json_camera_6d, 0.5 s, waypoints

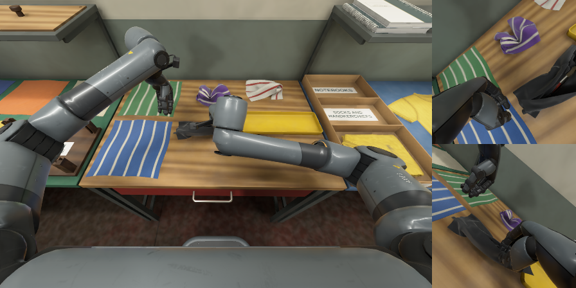R -1 -60 595, -2 51 86, -14 -85 50, 0, tips 17 43 121, 24 56 124, 6 56 123, -13 52 121. L -183 -125 613, 0 94 35, 0 35 -94, 3, tips 17 -37 123, 24 -57 124, 6 -57 124, -14 -57 121. Base. Head 0 55. Camera 1305, 0 -57 -82
{"right": {"position": [-0.001, -0.060, 0.595], "rotation": [-0.991, 0.107, -0.085, -0.135, -0.853, 0.504], "gripper": 0.000, "thumb": [0.017, 0.043, 0.121], "index": [0.024, 0.056, 0.124], "middle": [0.006, 0.056, 0.123], "ring": [-0.013, 0.052, 0.121]}, "left": {"position": [-0.183, -0.125, 0.613], "rotation": [1.000, 0.003, -0.003, -0.004, 0.348, -0.937], "gripper": 0.003, "thumb": [0.017, -0.037, 0.123], "index": [0.024, -0.057, 0.124], "middle": [0.006, -0.057, 0.124], "ring": [-0.014, -0.057, 0.121]}, "base": [0.000, 0.000, 0.000], "head": [-0.001, 0.959]}

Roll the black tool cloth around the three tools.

{"right": {"position": [0.000, -0.053, 0.594], "rotation": [-0.992, 0.099, -0.080, -0.124, -0.884, 0.451], "gripper": 0.000, "thumb": [0.018, 0.049, 0.119], "index": [0.024, 0.051, 0.122], "middle": [0.006, 0.055, 0.123], "ring": [-0.013, 0.052, 0.121]}, "left": {"position": [-0.184, -0.125, 0.613], "rotation": [1.000, 0.004, -0.003, -0.004, 0.348, -0.937], "gripper": 0.003, "thumb": [0.017, -0.037, 0.123], "index": [0.024, -0.057, 0.124], "middle": [0.006, -0.057, 0.124], "ring": [-0.014, -0.057, 0.121]}, "base": [0.000, 0.000, 0.000], "head": [-0.001, 0.959]}
